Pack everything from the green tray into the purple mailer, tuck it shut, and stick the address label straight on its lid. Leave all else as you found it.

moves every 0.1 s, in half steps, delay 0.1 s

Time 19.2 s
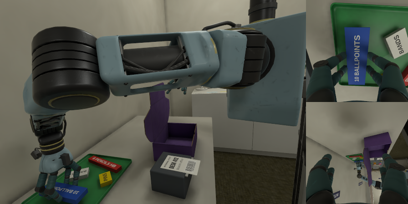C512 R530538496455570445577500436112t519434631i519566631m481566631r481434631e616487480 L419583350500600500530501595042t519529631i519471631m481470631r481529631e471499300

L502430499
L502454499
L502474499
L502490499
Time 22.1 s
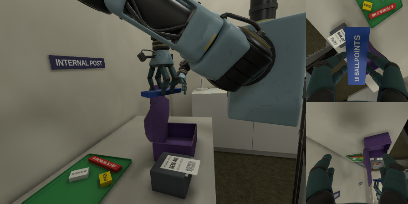C512 R531538496455570445577500436112t519434631i519566631m481566631r481434631e616488480 L509520388495600502438495578042t519529631i519471631m481470631r481529631e481459320

L583582580503452498500
L556606576504454500500
L533620571504460500500
L513630564504464500500
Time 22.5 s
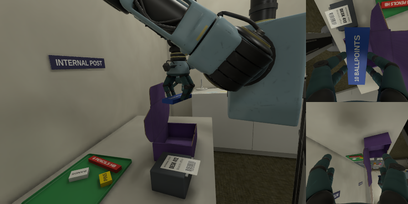C512 R531538496455570445577500436112t519434631i519566631m481566631r481434631e616488480 L521531400494600502421494561042t519529631i519471631m481470631r481529631e485457336

L502634561504466500500
L496636555504470500500e518548593
L495636549504472500500
L495632540504478500500
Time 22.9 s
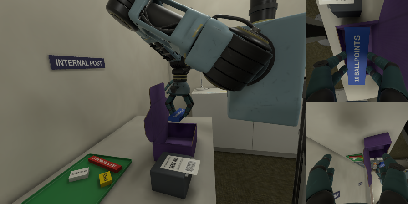C512 R531538496455570445577500436112t519434631i519566631m481566631r481434631e616488480 L522555411494600501410494543042t519529631i519471631m481470631r481529631e489464356

L496628530504484500500
L494622517
L495616507
L497596502503498501500
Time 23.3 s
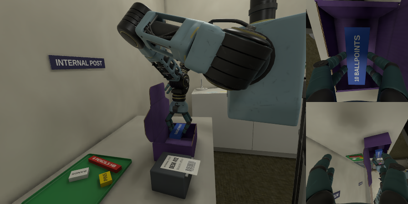C512 R531538496455570445577500436112t519434631i519566631m481566631r481434631e616488480 L521573416493600501407493535042t519529631i519471631m481470631r481529631e490472364

L500578500
L500558500
L501546497
L501528497
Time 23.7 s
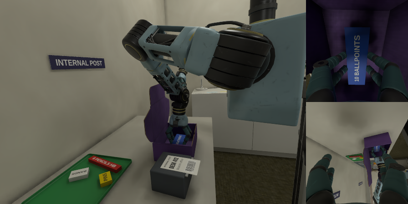C512 R531538496455570445577500436112t519434631i519566631m481566631r481434631e616488480 L521588417493600502406493534042t519529631i519471631m481470631r481529631e492481370

Lt500493498i500512497m500512497r500489497
Lt500498499i500504499m500504499r500496499
Lt500501500i500499500m500499500r500501500
Lt500503500i500497500m500497500r500503500
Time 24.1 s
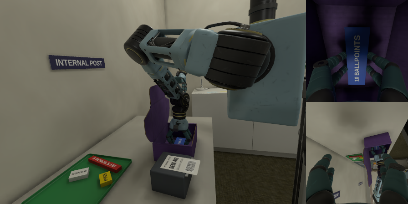C512 R531538496455570445577500436112t519434631i519566631m481566631r481434631e616488480 L521591416493600502406493534044t519530630i519469631m481469631r481530631e492482371

Lt500505500i500495500m500495500r500505500
Lt500508500i500492500m500492500r500508500
Li500494500m500494500
Lt500504500r500504500
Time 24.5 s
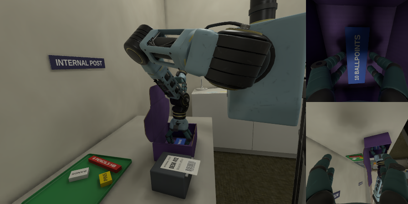C512 R531538496455570445577500436112t519434631i519566631m481566631r481434631e616488480 L521591417493600502406493534058t519537631i519463631m481463631r481536631e492482371

Li500499500m500499500
hold
hold
hold
L499500498
L498500497
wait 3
L501476497
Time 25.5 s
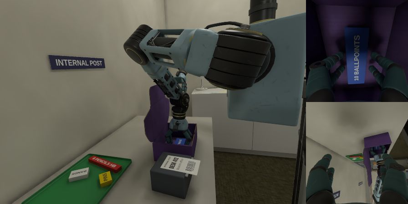C512 R531538496455570445577500436112t519434631i519566631m481566631r481434631e616488480 L520591416493600502406493534060t519538631i519462631m481462631r481538631e492482371

L501448497
L503412494500502500500
L504386486500504500500t500501500i500499500m500499500r500501500
L505370476499508498500
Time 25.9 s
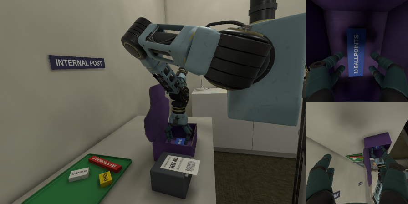C512 R531538496455570445577500436112t519434631i519566631m481566631r481434631e616488480 L521580416493600503407492535060t519538631i519462631m481462631r481538631e491475366

L508364466499512498500
L510362453497516499500r500501500
L511364446497520499500e490434416
L509364442497522499500
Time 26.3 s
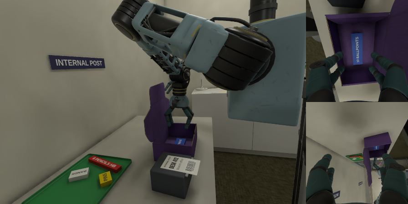C512 R531538496455570445577500436112t519434631i519566631m481566631r481434631e616488480 L522558410494600503409493542061t519539631i519462631m481461631r481538631e488464354

L507366439496524497500
L496370436496526497500
L483376429496528497500
L461388421496530497500
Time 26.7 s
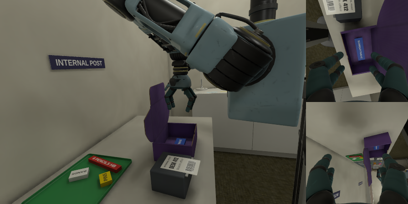C512 R531538496455570445577500436112t519434631i519566631m481566631r481434631e616488480 L522539402495600503415494552061t519539631i519462631m481461631r481539631e486458342

L440400417496532497500
L420416414496534497500
L404434414497534499500
L392452416496534500500e479550381
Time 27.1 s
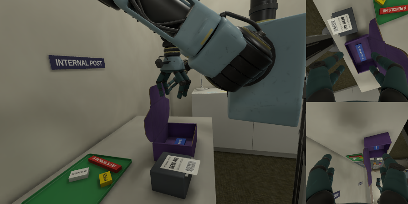C512 R531538496455570445577500436112t519434631i519566631m481566631r481434631e616488480 L511522388497600504427495568061t519539631i519462631m481461631r481539631e480460316

L382468419496532500500e485556391
L378482424496532500500e490562405
L373496429496530500500e493566417
L368510436496530500500e495564434
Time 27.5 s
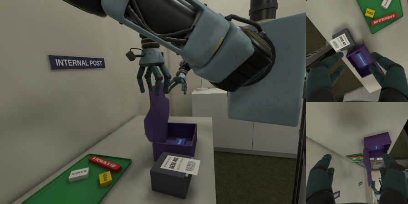C512 R531538496455570445577500436112t519434631i519566631m481566631r481434631e616488480 L492518376498600503440497580061t519539631i519462631m481461631r481539631e478470299

L366524444496528500500e496558447
L366538456496526500500e495548466
L367552467497524499500
L370566481498522501500
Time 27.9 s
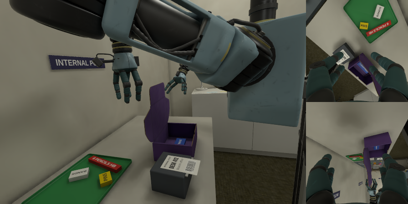C512 R531538496455570445577500436112t519434631i519566631m481566631r481434631e616488480 L470522368500600502453498588061t519539631i519462631m481461631r481539631e478479292

L376578491498520501500
L382586502497518504500
L389594509497516504500
L393600518499514503500
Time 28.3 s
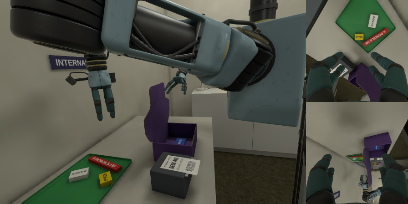C512 R531538496455570445577500436112t519434631i519566631m481566631r481434631e616488480 L451535368501600501463500593061t519539631i519462631m481461631r481539631e475483295

L398604522499512503500e475512562
L400608526501510502500e474518572
L403606527499510503500
L404606528500510504500
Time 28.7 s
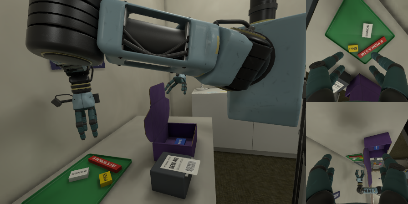C512 R531538496455570445577500436112t519434631i519566631m481566631r481434631e616488480 L435552373502600500469500595061t519539631i519462631m481461631r481539631e471486306

L408604528500510504500
L418594525502510503500
L431580520501508502500
L455552514
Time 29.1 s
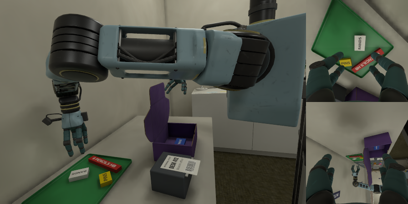C512 R530538496455570445577500436112t519434631i519566631m481566631r481434631e616488480 L421567377502600500474500597061t519539631i519462631m481461631r481539631e468493319

hold
hold
hold
L501502497
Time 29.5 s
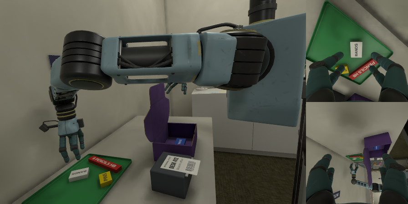C512 R531538496455570445577500436112t519434631i519566631m481566631r481434631e616488480 L418570378501600500475500597061t519539631i519462631m481461631r481539631e468495323

hold
L501510497
L501526497
L501546497499500503500
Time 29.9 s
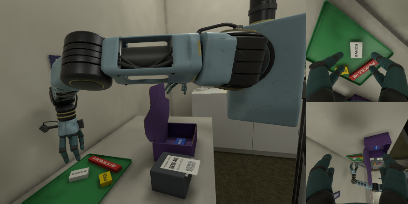C512 R531538496455570445577500436112t519434631i519566631m481566631r481434631e616488480 L418572378501600500475500597061t519539631i519462631m481461631r481539631e468496323

L501562497
L502568495
L502562495501498502500
L501552497
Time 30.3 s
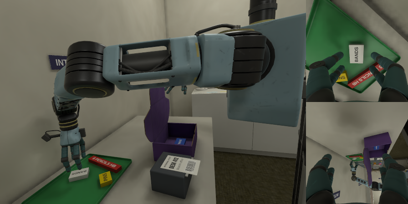C512 R531538496455570445577500436112t519434631i519566631m481566631r481434631e616488480 L417582378500600500474500597061t519539631i519462631m481461631r481539631e468501325

L502544499
L502540499
L501536497
L503530496
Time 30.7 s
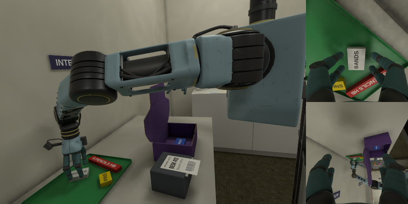C512 R531538496455570445577500436112t519434631i519566631m481566631r481434631e616488480 L417589378500600500474500597061t519539631i519462631m481461631r481539631e468505327

hold
hold
hold
Lt500494500i500506500m500506500r500494500
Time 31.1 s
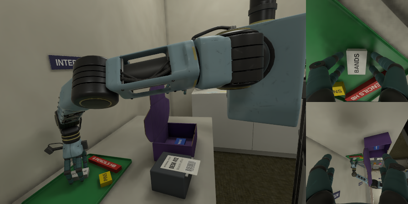C512 R531538496455570445577500436112t519434631i519566631m481566631r481434631e616488480 L417592378499600500474500597061t519539631i519462631m481461631r481539631e468506327

Lt500488500i500512500m500512500r500488500
Lt500488500i500512500m500512500r500488500
Lt500498500i500503500m500503500r500497500
Lt500495500i500508499m500508499r500492499
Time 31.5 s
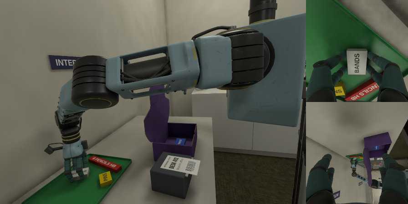C512 R531538496455570445577500436112t519434631i519566631m481566631r481434631e616488480 L417592378499600500474500597042t519529631i519470631m481470631r481529631e468506327

Lt500492498i500514497m500514497r500487497
L502496499t500489498i500517496m500517496r500483496
L502478499
L502458499
L502434499
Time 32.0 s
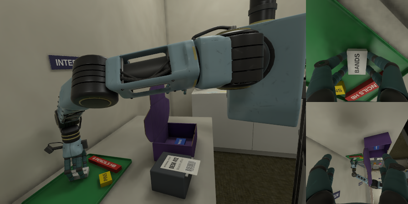C512 R530538496455570445577500436112t519434631i519566631m481566631r481434631e616488480 L417589378499600500474500597039t519528631i519472631m481472631r481528631e468505327

L503420496
L503420496
L503430498e501462493
L502454499e501474502
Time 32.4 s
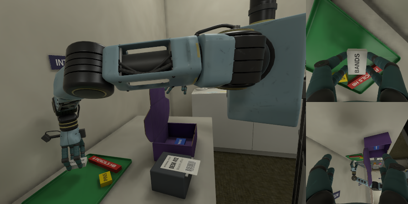C512 R531538496455570445577500436112t519434631i519566631m481566631r481434631e616488480 L417577377499600500474499597039t519528631i519472631m481472631r481528631e467498323

Le499488507
hold
hold
hold
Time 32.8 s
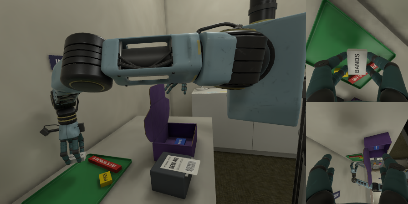C512 R531538496455570445577500436112t519434631i519566631m481566631r481434631e616487480 L417574378499600500474500597039t519528631i519472631m481472631r481528631e468496323

hold
L521474497500498500500
L543448495500494500500
L567418493500490500500
L582400491500488500500
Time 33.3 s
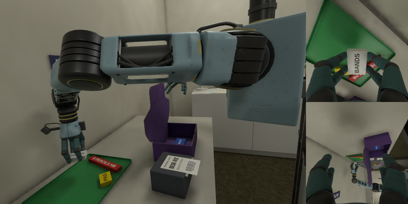C512 R530538496455570445577500436112t519434631i519566631m481566631r481434631e616487480 L421570378499600500472500596039t519528631i519472631m481472631r481528631e468492318

L591390491500486500500
L596386492500486500500
L598384491502484499500
L600384490502484499500e522456453
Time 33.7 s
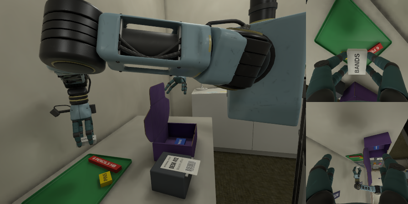C512 R531538496455570445577500436112t519434631i519566631m481566631r481434631e616488480 L435553376498600501465499594039t519528631i519472631m481472631r481528631e471485307

L603386491501482497500e521460463
L606390493499480498500
L611396498499478498500
L616402499500476500500
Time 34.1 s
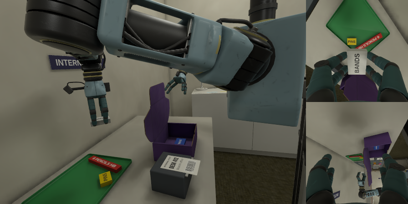C512 R531538496455570445577500436112t519434631i519566631m481566631r481434631e616488480 L451535376498600501456498590039t519528631i519472631m481472631r481528631e474479301

L623412503502472499500
L629420506502468499500
L635434512502462499500e517452514
L639446516502458499500e518446524
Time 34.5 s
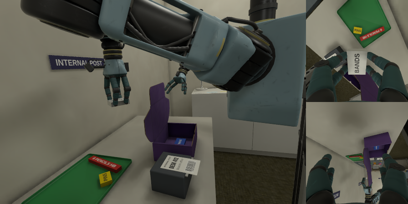C512 R531538496455570445577500436112t519434631i519566631m481566631r481434631e616488480 L470521377496600502442496582039t519528631i519472631m481472631r481528631e477473300

L642462521502454499500e519442535
L644478525502452499500e519442547
L643498535502450499500e521438562
L641514543502452499500e525436578
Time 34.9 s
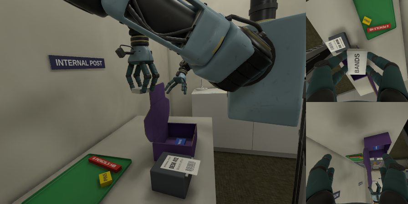C512 R531538496455570445577500436112t519434631i519566631m481566631r481434631e616488480 L490515380495600502426495567039t519528631i519472631m481472631r481528631e479466303

L629536554502454499500
L617556566503460498500
L596578574503468498500
L577594581503476498500
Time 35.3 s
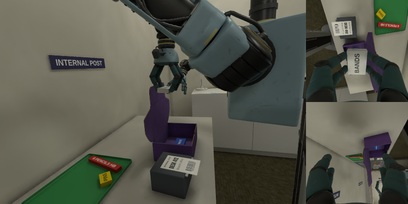C512 R531538496455570445577500436112t519434631i519566631m481566631r481434631e615488480 L513521390493600502410493544039t519528631i519472631m481472631r481528631e485455323

L554606584503482498500
L538612584
L524618585503494498500
L517620584e523544620
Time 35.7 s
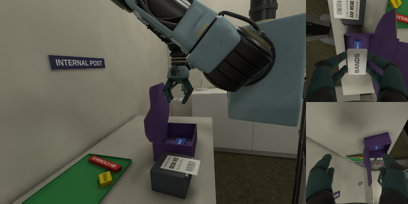C512 R531538496455570445577500436112t519434631i519566631m481566631r481434631e616488480 L521535402493600501407493535039t519528631i519472631m481472631r481528631e487455339

L513622584
L511624581
L507624570
L503622555503498501500
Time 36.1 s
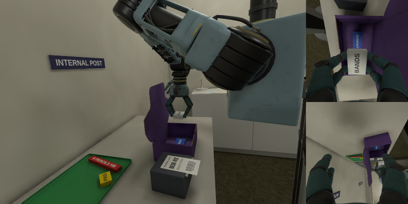C512 R531538496455570445577500436112t519434631i519566631m481566631r481434631e616487480 L523554416494600501406494534039t519528631i519472631m481472631r481528631e491463358

L500618537
L498612522
L498596508
L499578503
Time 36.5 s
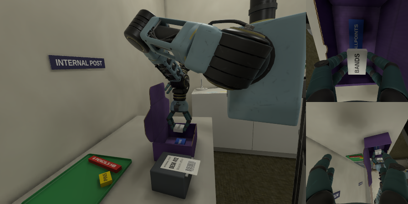C512 R531538496455570445577500436112t519434631i519566631m481566631r481434631e616487480 L523576424494600501406493534039t519528631i519472631m481472631r481528631e494477371

L499558498
L501546497
L499528498
Lt500493498i500512497m500512497r500488497
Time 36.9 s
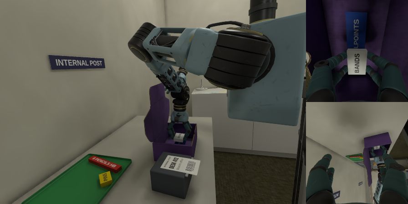C512 R531538496455570445577500436112t519434631i519566631m481566631r481434631e616487480 L523586424493600502406493534039t519528631i519472631m481472631r481528631e495482373

L501504497t500498499i500504499m500504499r500496499
Lt500501500i500499500m500499500r500501500
Lt500503500i500497500m500497500r500503500
Lt500505500i500495500m500495500r500505500
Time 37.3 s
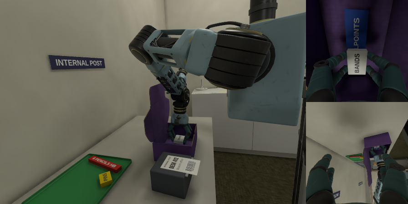C512 R531538496455570445577500436112t519434631i519566631m481566631r481434631e616487480 L523587424493600502406493534042t519529630i519471631m481471631r481529631e495482374

Lt500508500i500492500m500492500r500508500
Lt500506500i500494500m500494500r500506500
hold
Lr500501500
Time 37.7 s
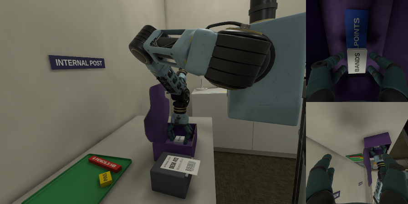C512 R531538496455570445577500436112t519434631i519566631m481566631r481434631e616487480 L523587424493600502406493534056t519537630i519464631m481464631r481536631e495482374

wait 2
L501474497
L503446496
L508410489500498500500
L514384481497492499500
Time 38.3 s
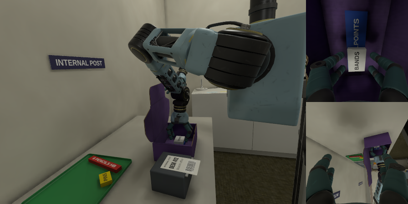C512 R531538496455570445577500436112t519434631i519566631m481566631r481434631e616487480 L523582424493600502406493534057t519537630i519464631m481464631r481536631e495478371

L524370466495486498500
L532364455492480498500
L535364444491476496500
L533366436491472496500
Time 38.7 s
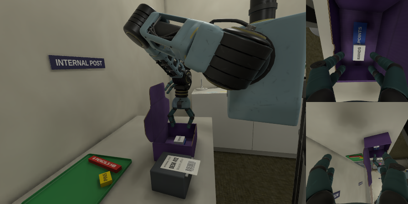C512 R531538496455570445577500436112t519434631i519566631m481566631r481434631e616487480 L527562419494600500404494526057t519537630i519464631m481464631r481536631e494466363

L514374423489470497500
L494386412488466495500
L462404400486466496500
L438424393486466496500
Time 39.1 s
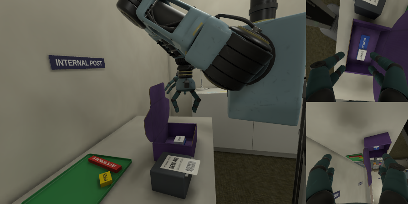C512 R531538496455570445577500436112t519434631i519566631m481566631r481434631e616487480 L529542407496600494401497510057t519537630i519464631m481464631r481536631e491456349

L416444391486466496500e461488373
L405460391486468496500e461502368
L397472393488470495500e464516369
L391482394489472497500e467528372
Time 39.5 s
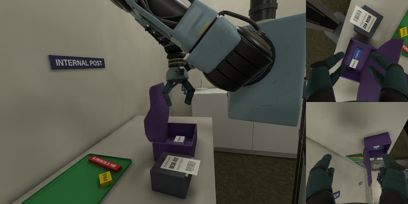C512 R531538496455570445577500436112t519434631i519566631m481566631r481434631e616488480 L516533390500599488400499492057t519537630i519464631m481464631r481536631e484456327

L385490397489474497500
L383498400489474497500
L381508406490476499500e476568395
L377516411490476499500e474584409
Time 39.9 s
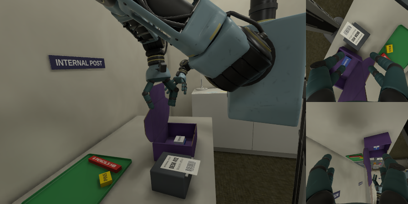C512 R531538496455570445577500436112t519434631i519566631m481566631r481434631e616488480 L500531376505599484402501479057t519537630i519464631m481464631r481536631e481460312

L375530419488476500500e476588424
L372544427488478500500
L375562444491480500500
L381578463494484501500e482558492
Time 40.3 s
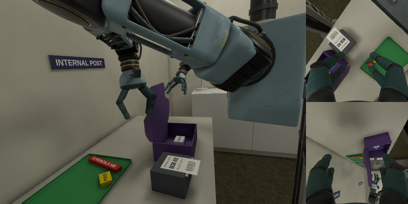C512 R531538496455570445577500436112t519434631i519566631m481566631r481434631e616488480 L480535363509598481406502466057t519537630i519464631m481464631r481536631e477474298

L392596487e475554516
L403610506497494502500e470552540
L410620520e468548557
L419620527e470548565
